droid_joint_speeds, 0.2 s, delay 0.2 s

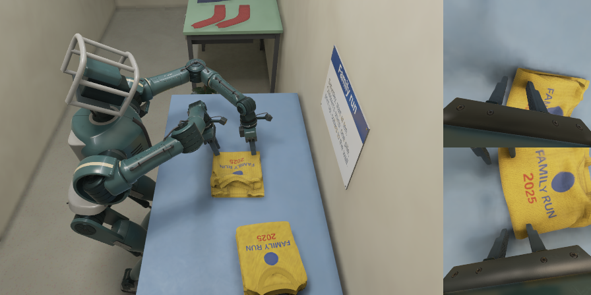R joints 109 -20 -112 81 -85 80 -83, 402 128 816, 34 -21 -92, -1 -98 21, 38. L joints 92 34 -97 84 93 -69 50, 558 127 816, 16 -21 -96, -1 -98 21, 39. Torso joints 261. Base. Camera 455 -904 1906, -2 69 -72, 100 0 -3

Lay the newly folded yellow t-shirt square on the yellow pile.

[-0.02, -0.01, -0.02, -0.02, -0.01, -0.01, -0.01, 0.65, -0.02, 0.00, -0.01, -0.01, -0.02, 0.02, 0.00, 0.65, 0.000, 0.000, 0.000, 0.00]
